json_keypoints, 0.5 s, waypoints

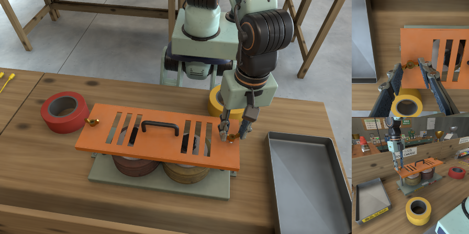R 521 123 218, 0 0 -100, 28 -96 0, 38. Base. Camera 909 30 729, -63 -9 -77, -15 99 1
{"arm": {"points": [520.7, 122.6, 338.0, 513.1, 150.9, 218.1, 529.0, 95.3, 217.9]}, "base": [0.0, 0.0, 0.000]}

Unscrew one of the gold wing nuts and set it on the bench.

{"arm": {"points": [514.9, 125.3, 360.5, 508.8, 148.4, 240.6, 521.7, 103.3, 240.5]}, "base": [0.0, 0.1, 0.000]}
